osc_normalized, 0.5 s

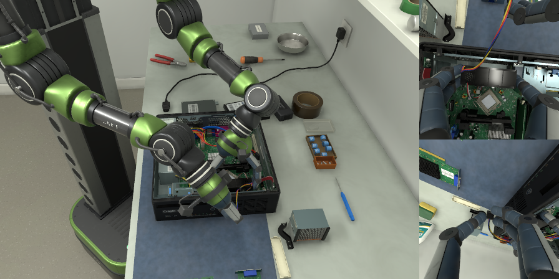R 622 -64 915, 29 31 -91, -93 30 -19, 8, tips 0 -13 145, 12 11 146, -12 13 146. L 560 33 882, 31 -29 -91, -70 -71 -1, 82, tips 0 49 145, 12 -50 147, -12 -50 146. Camera 854 -420 1578, -46 54 -70, 76 65 0

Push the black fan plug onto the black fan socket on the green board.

[-0.004, -0.002, 0.003, 0.000, 0.000, 0.000, 0.90, 0.000, 0.000, 0.000, 0.000, 0.000, 0.000, 0.000, 0.000, 0.000, -0.003, 0.002, -0.005, 0.000, 0.000, 0.000, -0.38, 0.000, 0.198, 0.026, 0.000, -0.174, 0.014, 0.000, -0.174, 0.014]
